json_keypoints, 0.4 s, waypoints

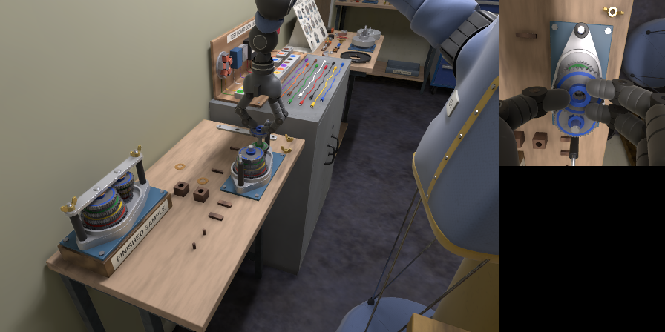R 603 -177 141, 0 1 -100, -98 20 0, 16, tips 0 -24 159, 15 14 161, -15 15 161. Base. Camera 468 725 656, 15 -80 -58, -98 -19 0
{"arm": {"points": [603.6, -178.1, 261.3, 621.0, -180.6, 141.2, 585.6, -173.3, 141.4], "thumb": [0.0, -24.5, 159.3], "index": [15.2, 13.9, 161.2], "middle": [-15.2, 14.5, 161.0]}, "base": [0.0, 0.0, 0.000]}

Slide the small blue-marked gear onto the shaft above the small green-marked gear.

{"arm": {"points": [600.9, -176.0, 255.9, 614.7, -178.8, 136.2, 593.5, -174.4, 135.6], "thumb": [0.0, -5.2, 148.1], "index": [15.2, -2.2, 151.2], "middle": [-15.2, -1.6, 151.0]}}
